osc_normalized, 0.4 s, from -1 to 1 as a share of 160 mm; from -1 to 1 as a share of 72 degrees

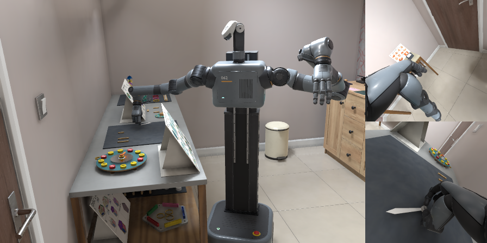R -127 -718 30, 0 1 -100, 98 19 0, 1, tips 17 32 108, 25 56 109, 6 44 70, -13 41 62. L 476 374 391, 0 0 -100, -100 0 0, 96, tips 17 13 122, 29 -106 123, 6 -107 125, -18 -107 121. Base. Camera 1896 229 736, -91 -28 -30, -28 96 -5

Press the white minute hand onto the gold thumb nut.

[0.000, 0.001, 0.006, 0.000, 0.000, 0.000, 1.00, -0.001, 0.018, -0.011, 0.000, -0.015, -0.011, 0.000, 0.000, -0.012, 0.000, 0.000, 0.000, 0.000, 0.000, 0.000, 0.000, 0.000, 0.000, -1.00, 0.000, 0.000, 0.000, 0.000, 0.000, 0.000, 0.000, 0.000, 0.000, 0.000, 0.000, 0.000, 0.000, 0.000, 0.000]
